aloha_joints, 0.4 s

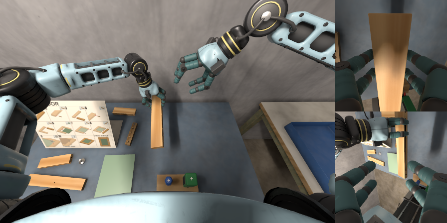R joints 104 54 -87 112 -57 66 -31, 431 -59 454, 1 63 -77, -3 -77 -63, 51, tips 19 -32 131, 19 34 131, -19 34 131, -19 -34 131. L joints 90 31 -99 90 -82 68 -31, 505 52 254, 1 -27 -96, 5 -96 27, 42, tips 19 27 130, 19 -31 131, -19 -31 131, -19 27 131. Torso joints 832. Base. Head 0 55. Camera 127 0 721, 57 0 -82, 0 -100 0
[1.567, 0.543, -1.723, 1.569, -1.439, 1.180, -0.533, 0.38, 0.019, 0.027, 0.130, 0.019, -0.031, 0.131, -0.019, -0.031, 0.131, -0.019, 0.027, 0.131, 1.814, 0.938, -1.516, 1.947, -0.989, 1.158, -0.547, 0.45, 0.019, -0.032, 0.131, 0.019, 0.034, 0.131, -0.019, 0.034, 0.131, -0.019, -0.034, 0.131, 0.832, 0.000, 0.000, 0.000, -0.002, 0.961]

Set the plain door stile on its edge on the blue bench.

[1.591, 0.645, -1.478, 1.572, -1.143, 1.155, -0.698, 0.25, 0.019, 0.000, 0.119, 0.019, 0.013, 0.110, -0.019, 0.014, 0.110, -0.019, -0.015, 0.109, 1.766, 0.889, -1.488, 1.908, -0.963, 1.079, -0.603, 0.45, 0.019, -0.033, 0.131, 0.019, 0.033, 0.131, -0.019, 0.033, 0.131, -0.019, -0.033, 0.131, 0.834, 0.000, 0.000, 0.000, 0.001, 0.961]
